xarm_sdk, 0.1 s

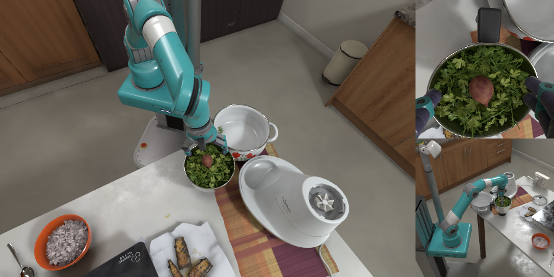R 399 341 171, -6 18 -98, -32 93 18, 84, tips 0 -52 121, 10 47 123, -10 47 123. Camera 680 391 705, -51 -9 -85, -25 97 5
arm.set_servo_cartesian([399.3, 341.1, 171.2, 169.4, 0.2, -161.0])
arm.set_gripper_position(675)
arm.move_thumb(0.0, -51.8, 121.0)
arm.move_index(9.7, 46.6, 123.4)
arm.move_middle(-9.7, 46.7, 123.3)

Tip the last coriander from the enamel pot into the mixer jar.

arm.set_servo_cartesian([358.3, 318.2, 182.2, 165.9, -0.3, -163.5])
arm.set_gripper_position(653)
arm.move_thumb(0.0, -49.0, 121.9)
arm.move_index(9.7, 47.7, 122.9)
arm.move_middle(-9.7, 47.1, 123.2)
